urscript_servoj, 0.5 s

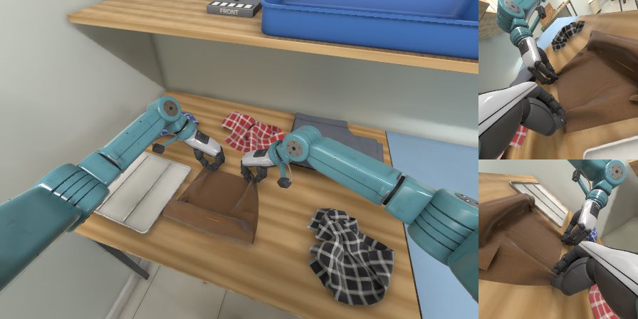R joints 68 13 -75 70 71 -50 -19, 544 28 794, 0 1 -100, 38 93 1, 0, tips 14 43 122, 21 55 124, 4 56 123. L joints 58 21 -38 56 76 -80 -74, 574 167 794, 1 0 -100, -5 100 0, 0, tips 15 -43 122, 21 -56 124, 5 -53 123. Torso joints 272. Base. Head 9 49. Camera 158 12 1324, 65 10 -75, 15 -99 0
servoj([1.1837, 0.2350, -1.3067, 1.2229, 1.2349, -0.8747, -0.3282]) # right
rq_move(255) # right
set_thumb([0.014, 0.043, 0.122]) # right
set_index([0.021, 0.055, 0.124]) # right
set_middle([0.004, 0.056, 0.123]) # right
servoj([1.0202, 0.3650, -0.6664, 0.9729, 1.3235, -1.3936, -1.2842]) # left
rq_move(255) # left
set_thumb([0.015, -0.043, 0.122]) # left
set_index([0.021, -0.056, 0.124]) # left
set_middle([0.005, -0.053, 0.123]) # left
set_torso([0.272])
set_base([0.000, 0.000, 0.0000])
set_head([0.1513, 0.8513])

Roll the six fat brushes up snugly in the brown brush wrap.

servoj([1.1970, 0.2512, -1.3083, 1.2752, 1.2145, -0.9010, -0.2817]) # right
rq_move(253) # right
set_thumb([0.017, 0.057, 0.116]) # right
set_index([0.020, 0.042, 0.119]) # right
set_middle([0.004, 0.052, 0.122]) # right
servoj([0.9984, 0.3978, -0.6605, 1.0603, 1.3241, -1.4128, -1.2343]) # left
set_thumb([0.017, -0.057, 0.116]) # left
set_index([0.020, -0.045, 0.120]) # left
set_middle([0.005, -0.051, 0.122]) # left
set_base([0.000, 0.000, -0.0001])
